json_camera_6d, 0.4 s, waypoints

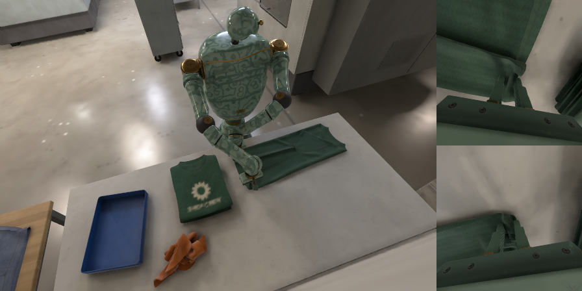R 176 216 1126, 8 61 79, -93 33 -16, 21. L 106 73 1241, 6 61 79, -93 32 -17, 21. Base. Camera 1853, -7 -61 -79
{"right": {"position": [0.176, 0.216, 1.126], "rotation": [0.356, 0.721, -0.594, -0.931, 0.330, -0.157], "gripper": 0.021}, "left": {"position": [0.106, 0.073, 1.241], "rotation": [0.362, 0.724, -0.587, -0.930, 0.323, -0.175], "gripper": 0.021}, "base": [0.000, 0.000, 0.000]}

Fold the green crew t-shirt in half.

{"right": {"position": [0.181, 0.216, 1.130], "rotation": [0.357, 0.726, -0.588, -0.931, 0.328, -0.160], "gripper": 0.008}, "left": {"position": [0.112, 0.073, 1.244], "rotation": [0.367, 0.725, -0.583, -0.928, 0.330, -0.173], "gripper": 0.008}, "base": [0.000, 0.000, 0.000]}
